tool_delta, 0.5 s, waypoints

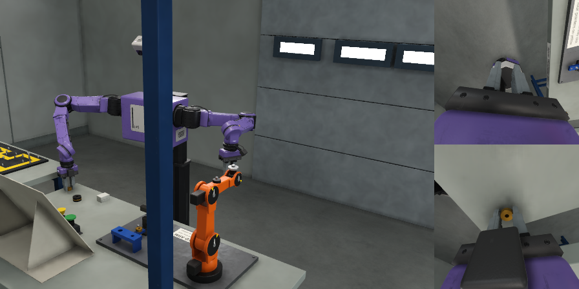R -761 908 2001, -1 100 0, -73 0 -69, 27. L 77 710 1763, -1 100 0, -88 -1 -48, 26. Base. Camera 925, 1 31 95, 100 -3 0

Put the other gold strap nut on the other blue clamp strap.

R546487426500500500473 L500500500 B500500500
